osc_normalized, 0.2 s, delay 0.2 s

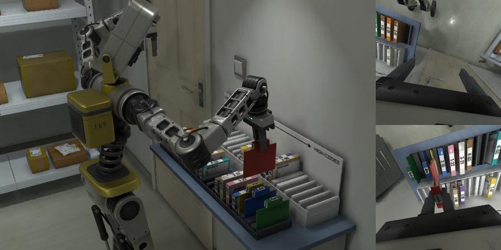R 314 -487 270, 14 -2 -99, 12 99 -1, 17. L 380 360 396, 0 0 -100, 0 100 0, 110. Base. Camera -590 -1447 941, 50 76 -41, 83 -56 -3

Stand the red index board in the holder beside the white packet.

[0.110, 0.284, 0.022, 0.000, 0.000, 0.000, 1.00, 0.000, 0.000, 0.000, 0.000, 0.000, 0.000, -1.00, 0.000, 0.000, 0.000]
